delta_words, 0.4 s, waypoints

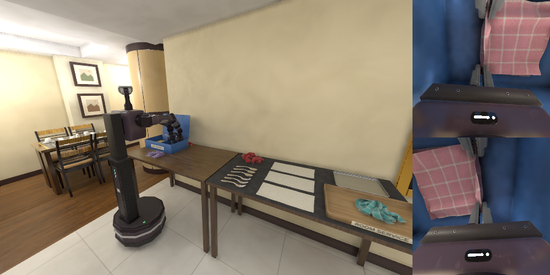R -368 625 1914, -11 99 7, 55 0 83, 5. L -460 627 1975, 10 99 -7, -55 0 -83, 6. Base. Camera 656, -1 26 96, 100 3 0

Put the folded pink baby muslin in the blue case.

R down 2 near 1 tipaway 0 close 5 L away 1 tipaway 0 open 1
